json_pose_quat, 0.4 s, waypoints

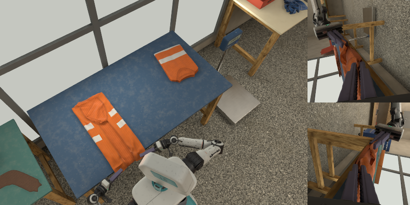R 341 -65 4, 27 91 -30, 9 29 95, 6. L 342 118 4, 22 -93 -31, -7 30 -95, 7. Base. Camera -83 217 1684, 37 -32 -87, -62 -79 3
{"right": {"position": [0.341, -0.065, 0.004], "rotation": [0.082, 0.114, 0.799, 0.584], "gripper": 0.006}, "left": {"position": [0.342, 0.118, 0.004], "rotation": [0.069, -0.097, 0.802, -0.585], "gripper": 0.007}, "base": [0.000, 0.000, 0.000]}

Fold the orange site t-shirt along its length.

{"right": {"position": [0.339, -0.065, 0.007], "rotation": [0.079, 0.121, 0.800, 0.583], "gripper": 0.005}, "left": {"position": [0.342, 0.118, 0.007], "rotation": [0.063, -0.100, 0.802, -0.585], "gripper": 0.008}}
